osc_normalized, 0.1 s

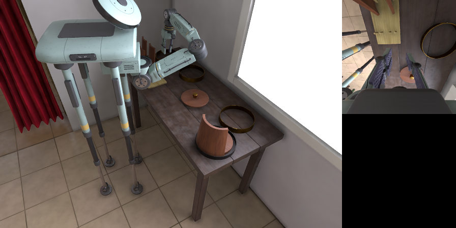R 400 341 261, -10 -4 -99, 93 35 -11, 36. Base. Camera 293 -1200 1103, 7 72 -69, 100 -8 1

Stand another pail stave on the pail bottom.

[-0.087, 0.121, -0.002, 0.000, 0.002, 0.010, 0.40, 0.000, 0.000, 0.000]
